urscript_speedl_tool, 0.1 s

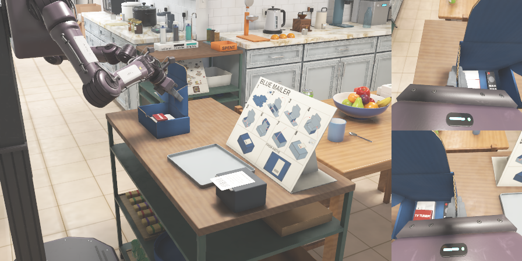R -72 523 1641, 58 74 34, 51 0 -86, 2. L -167 525 1835, 62 74 24, 37 0 -93, 2. Base. Camera 1545, 0 38 93, 100 1 0

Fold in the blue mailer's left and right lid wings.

speedl(in_tool([0.000, 0.030, 0.000, 0.48, -0.01, -0.50]), a=5) # right
rq_move(158) # right
speedl(in_tool([0.002, -0.029, 0.002, -0.46, -0.01, 0.55]), a=5) # left
rq_move(158) # left
set_base([0.000, 0.000, 0.00])
